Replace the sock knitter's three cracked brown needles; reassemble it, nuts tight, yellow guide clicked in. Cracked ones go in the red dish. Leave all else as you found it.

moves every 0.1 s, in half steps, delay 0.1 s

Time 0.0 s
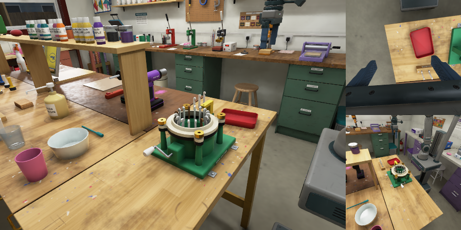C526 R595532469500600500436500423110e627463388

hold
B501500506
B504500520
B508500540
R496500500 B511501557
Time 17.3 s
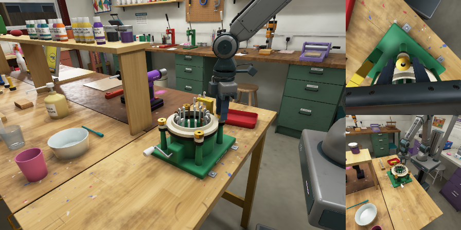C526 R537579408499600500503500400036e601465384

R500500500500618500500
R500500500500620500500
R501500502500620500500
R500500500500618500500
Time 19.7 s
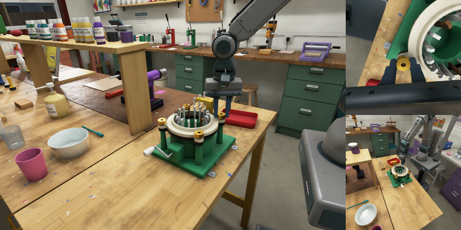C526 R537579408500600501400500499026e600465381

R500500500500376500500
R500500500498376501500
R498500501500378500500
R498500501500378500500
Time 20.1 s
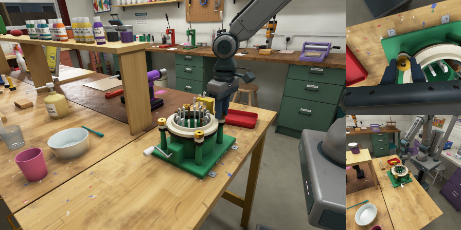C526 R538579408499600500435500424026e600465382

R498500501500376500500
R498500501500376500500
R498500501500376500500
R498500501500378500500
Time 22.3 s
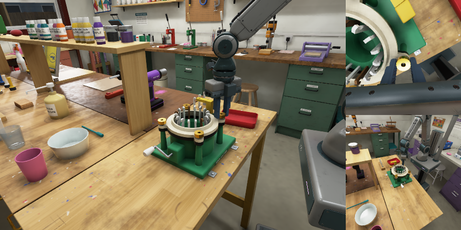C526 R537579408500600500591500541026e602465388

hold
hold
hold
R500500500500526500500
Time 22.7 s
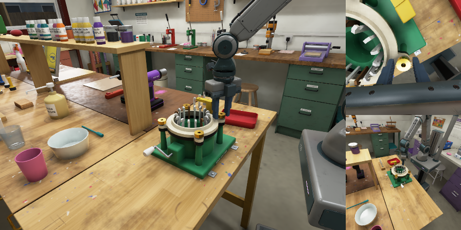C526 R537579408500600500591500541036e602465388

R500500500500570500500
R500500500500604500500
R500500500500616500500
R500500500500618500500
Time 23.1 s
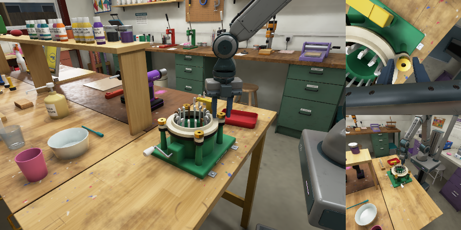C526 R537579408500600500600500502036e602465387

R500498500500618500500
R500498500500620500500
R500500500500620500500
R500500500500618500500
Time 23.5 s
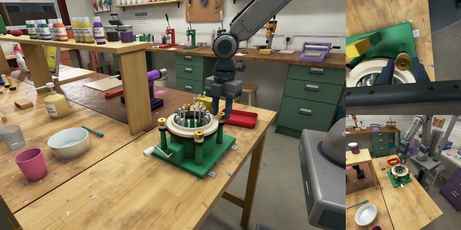C526 R537579408499600500561501421036e602465385

R500500500500618500500
R500500500500618500500
R500500500500620500500
R500500500500620500500
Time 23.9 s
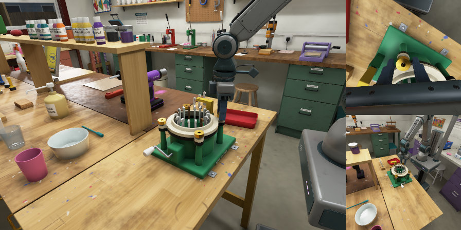C526 R537579408499600500483500401036e601465383

R500500500500618500500
R500500500500618500500
R500500500500618500500
R501500502500620500500
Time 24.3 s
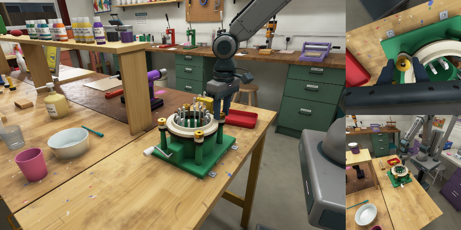C526 R537579408499600501422500437036e600465382

R501500502500620500500
R500500500500618500500
R500500500500618500500
R500500500500618500500e500500500
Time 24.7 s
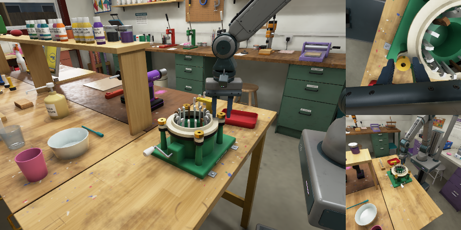C526 R537579408500600500403500525036e599465380

R500500500500620500500
R500500500500604500500
R499500498500576500500
R500500500500544500464
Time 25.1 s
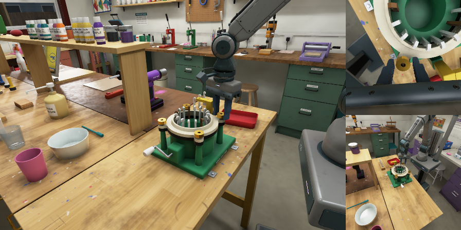C526 R537579408500600500447500585036e599465380

R503500501500520500500
hold
hold
R503500501500474500500
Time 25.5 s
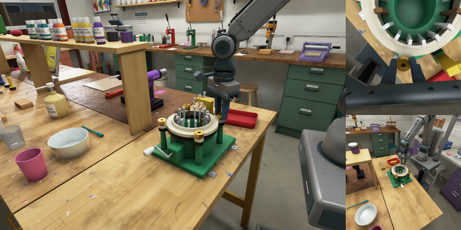C526 R537579408500600500460500591026e599465379

R501500502500428500500
R501500502500392500500
R501498502500378500500
R501498502500376500500
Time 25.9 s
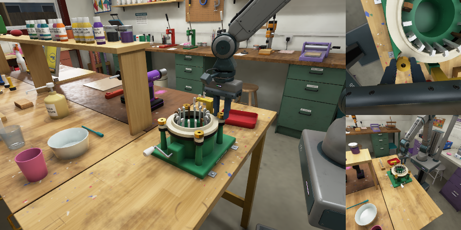C526 R537579408500600500426500568026e599465380

R501498502500376500500
R501498502500376500500
R501498502500376500500
R501498502500376500500
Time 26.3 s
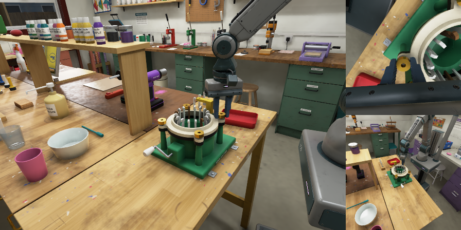C526 R538579408500600500402500478026e600465382

R499498503500376500500
R498498501500376500500
R498498501500378500500
R498498501500378500500
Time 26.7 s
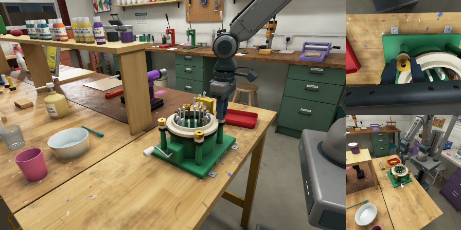C526 R538579408499600501453500412026e601465383

R498498501500376500500
R498498501500376500500
R498498501499376498500
R498498501499378498500
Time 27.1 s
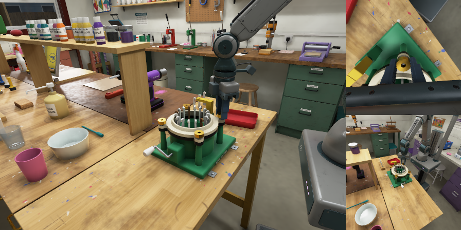C526 R538579408499600501526501403026e602465385

R498498501500378500500
R500498500498376501500
R499498498500376500500
R499498498500376500500
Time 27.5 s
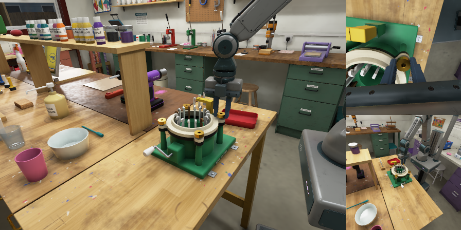C526 R538579409499600500594501466026e602465387

R499498498499378498500
R500498500499402498500
R500498500500448500500
hold
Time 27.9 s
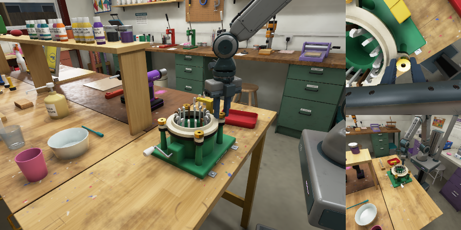C526 R537579409500600500592500539026e603466388

hold
hold
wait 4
R502496499500500500510
hold
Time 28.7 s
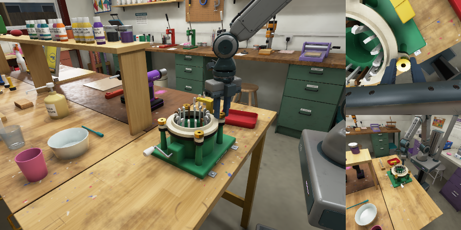C526 R537579409500600500591500541026e603466388

hold
R500500500
R498502501499524498500
R500500500500568500500
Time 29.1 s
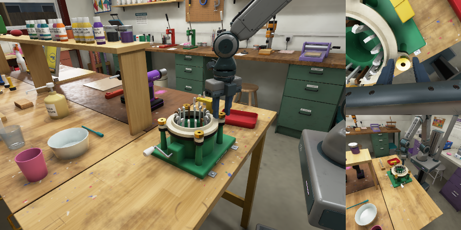C526 R538579408500600500592500540036e603465388

R500500500500604500500
R502500499500618500500
R500500500500618500500
R500500500500618500500
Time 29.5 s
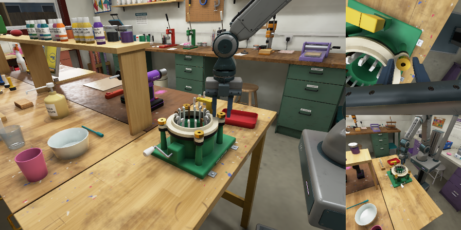C526 R538579408500600500596500471036e602465387

R500500500500618500500
R500500500500620500500
R500500500500620500500
R500500500500618500500
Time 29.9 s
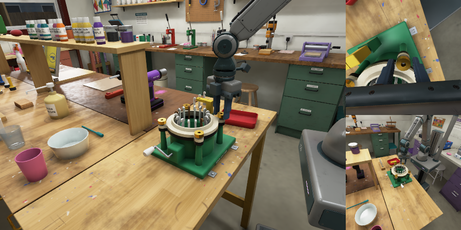C526 R537579408499600500553500415036e602465385

R500500500500618500500
R500500500500618500500
R500498500500620500500
R500498500500620500500
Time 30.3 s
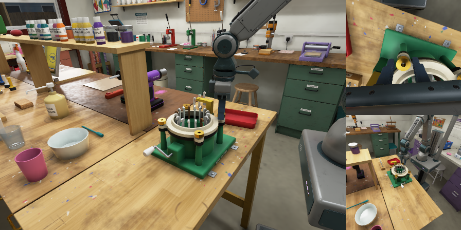C526 R538579408499600500464500407036e601465383

R500500500500618500500
R500500500500618500500
R500500500500618500500
R500500500500620500500
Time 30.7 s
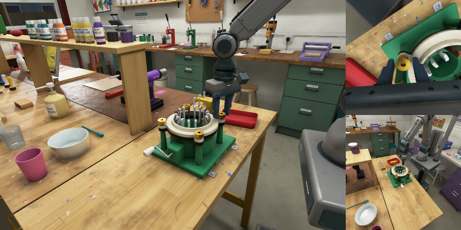C526 R537579408499600500407499464036e601465382

R500500500500620500500
R500500500500618500500
R500500500500618500500
R500500500500618500500
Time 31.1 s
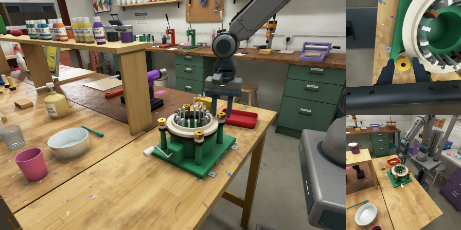C526 R537579408500600500410499544036e600465380

R500500500500604500500
R500500500500576500500
R501500502500546500464
hold
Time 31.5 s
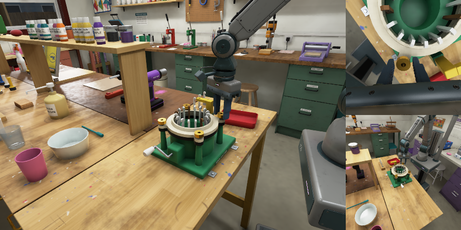C526 R537579408500600500451500587036e599465379

hold
R500500500500500500500
R500500500500474500500
R500500500500430500500
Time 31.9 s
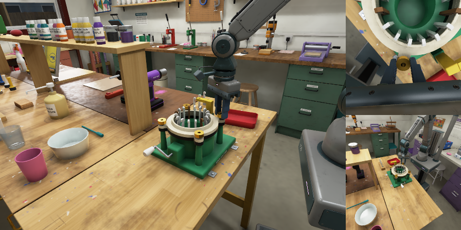C526 R537579408500600500459500591026e599465379

R500500500500394500500
R500500500500380500500
R500500500500378500500
R500500500500378500500
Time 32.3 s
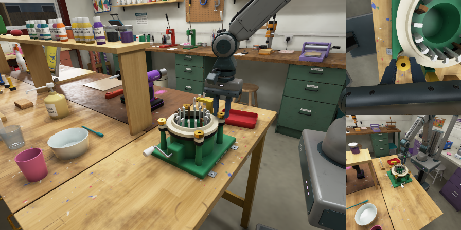C526 R537579408500600500409499541026e600465380

R500500500500378500500
R500500500500376500500
R500500500500376500500
R500500500500378500500
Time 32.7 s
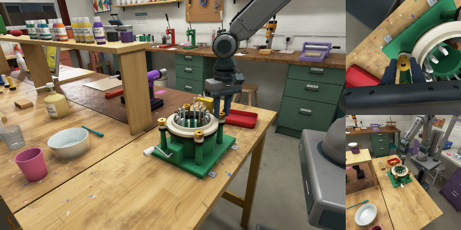C526 R537579408499600500409500458026e600465382

R500500500500378500500
R500500500500378500500
R500500500500378500500
R500500500500378500500
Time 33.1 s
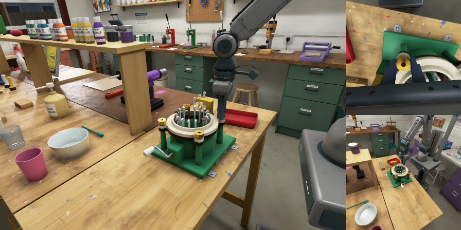C526 R538579408499600500471500404026e601465383

R500500500500378500500
R500500500500378500500
R500500500500378500500
R500500500500378500500
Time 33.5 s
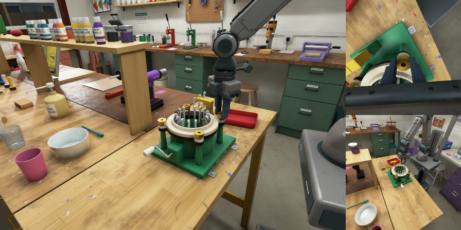C526 R538579408499600500553501415026e602465385

R500500500500378500500
R500500500500378500500
R500500500500376500500
R500500500500376500500
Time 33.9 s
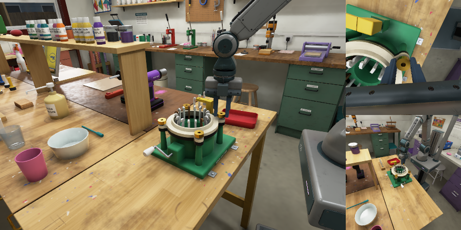C526 R538579408499600500599501484026e602465386

R500500500500378500500
R500500500500378500500
R500500500500404500500
R500500500500448500500
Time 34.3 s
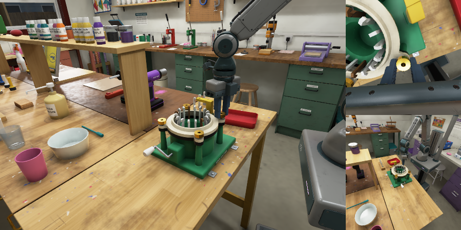C526 R538579408500600500578500563026e603465388

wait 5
R500502500
hold
hold
R500502500500500500510
hold
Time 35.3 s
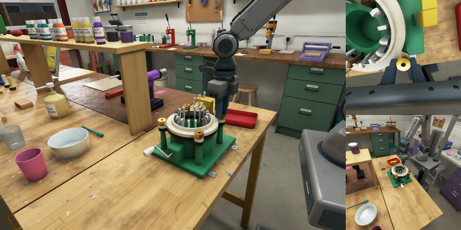C526 R538579408500600500569500573026e603465389

hold
hold
R500500500500526500500
R500500500500574500500
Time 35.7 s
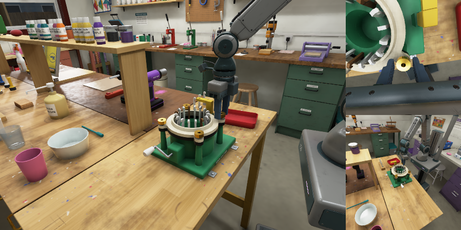C526 R537579408500600500569500573036e603466389

R500500500500612500500
R500500500500626500500
R500500500500628500500
R500498500500628500500
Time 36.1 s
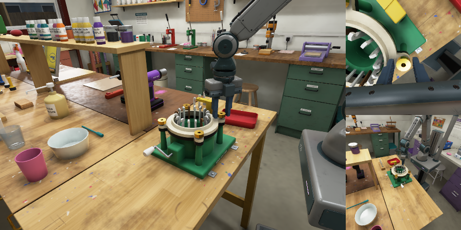C526 R537579408500600500596500527036e602465387

R500498500500628500500
R500500500499628498500
R500500500499628498500
R501500502500628500500
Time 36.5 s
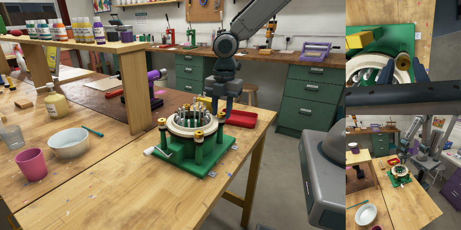C526 R537579408499600500581501442036e602465385

R501500502502628499500
R500500500500628500500
R499500498500628500500
R500500500500628500500
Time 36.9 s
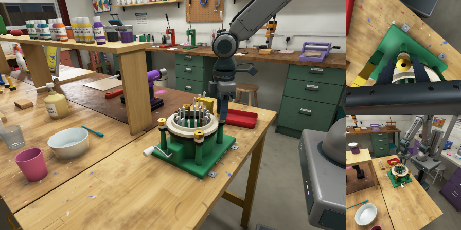C526 R537579408499600500495500400036e601465384

R500500500500626500500
R500500500500626500500
R500500500500628500500
R500500500500628500500
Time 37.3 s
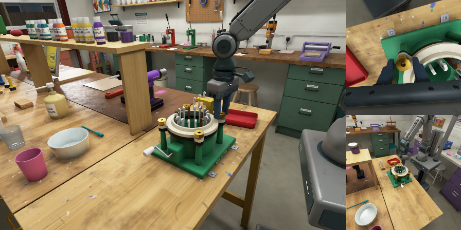C526 R537579408499600500420500441036e600465382

R501500502500628500500
R500500500500628500500
R502498499500628500500
R500500500500628500500
